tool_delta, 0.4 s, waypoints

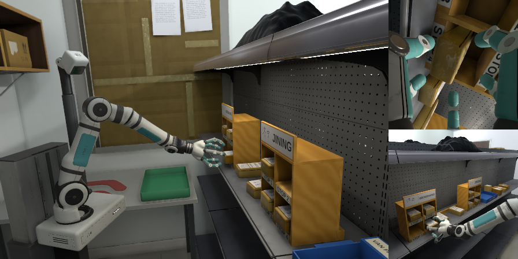R 110 411 1298, 95 29 11, 30 -78 -56, 89, tips 0 -52 147, 54 -17 147, 30 42 147, -31 43 146, -50 -16 146. Base. Camera 479, -1 21 98, 100 6 0

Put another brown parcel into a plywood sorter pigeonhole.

R514518503481514500499t500500500i496501500m500500500r501499500l500500500
